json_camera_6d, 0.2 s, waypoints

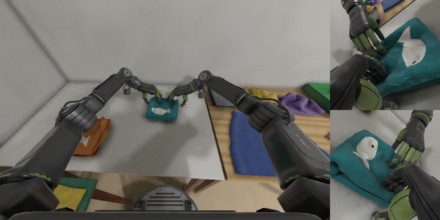R 72 -40 698, -14 63 76, -98 -21 0, 53, tips 15 11 125, 21 80 126, 4 79 126, -12 80 122, -28 81 109. L -73 -51 708, 15 65 75, -99 15 7, 50, tips 15 -14 124, 21 -79 125, 4 -79 125, -13 -79 122, -28 -83 109. Base. Camera 1297, 0 -66 -75
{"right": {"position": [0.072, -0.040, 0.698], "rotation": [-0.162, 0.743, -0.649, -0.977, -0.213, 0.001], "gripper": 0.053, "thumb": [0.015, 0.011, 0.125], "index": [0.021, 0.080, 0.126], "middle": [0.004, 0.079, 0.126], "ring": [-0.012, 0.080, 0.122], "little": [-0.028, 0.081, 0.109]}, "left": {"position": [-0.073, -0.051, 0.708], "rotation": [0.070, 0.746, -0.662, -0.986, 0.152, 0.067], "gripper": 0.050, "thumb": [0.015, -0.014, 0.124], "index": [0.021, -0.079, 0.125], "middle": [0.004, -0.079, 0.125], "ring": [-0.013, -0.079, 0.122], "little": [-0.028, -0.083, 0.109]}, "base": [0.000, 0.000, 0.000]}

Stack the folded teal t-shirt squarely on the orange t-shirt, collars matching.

{"right": {"position": [0.068, -0.038, 0.701], "rotation": [-0.163, 0.741, -0.651, -0.976, -0.218, -0.005], "gripper": 0.045, "thumb": [0.015, 0.015, 0.125], "index": [0.021, 0.075, 0.126], "middle": [0.004, 0.073, 0.126], "ring": [-0.012, 0.075, 0.122], "little": [-0.028, 0.076, 0.109]}, "left": {"position": [-0.070, -0.050, 0.709], "rotation": [0.070, 0.746, -0.663, -0.986, 0.153, 0.068], "gripper": 0.043, "thumb": [0.015, -0.018, 0.124], "index": [0.021, -0.074, 0.125], "middle": [0.004, -0.075, 0.125], "ring": [-0.013, -0.074, 0.122], "little": [-0.028, -0.077, 0.109]}, "base": [0.000, 0.000, 0.000]}
